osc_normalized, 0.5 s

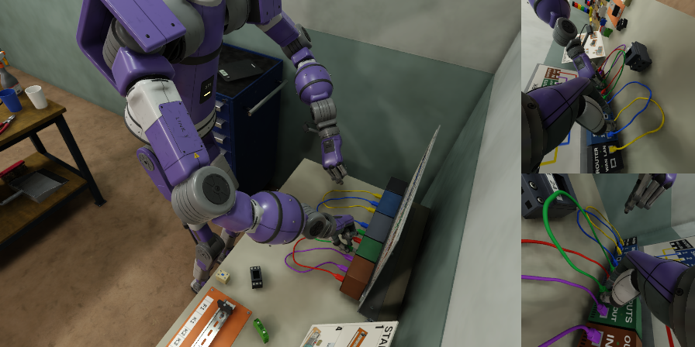R 521 -9 733, 58 2 -82, 0 100 2, 1, tips 15 35 124, 16 58 125, 7 45 63, -10 44 55. L 413 182 787, 56 15 -82, -26 97 0, 6, tips 15 -32 124, 15 -62 125, 7 -44 74, -10 -40 66. Base. Camera 562 -591 1526, -36 62 -70, 85 52 2

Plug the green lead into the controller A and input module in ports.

[0.037, 0.003, 0.004, 0.000, 0.000, 0.000, 0.99, 0.000, 0.000, 0.000, 0.000, 0.000, 0.000, 0.000, 0.000, 0.000, 0.000, 0.000, 0.000, 0.000, 0.000, 0.000, 0.000, 0.000, 0.000, 0.87, 0.000, 0.000, 0.000, 0.000, 0.000, 0.000, 0.000, 0.000, 0.000, 0.000, 0.000, 0.000, 0.000, 0.000, 0.000]
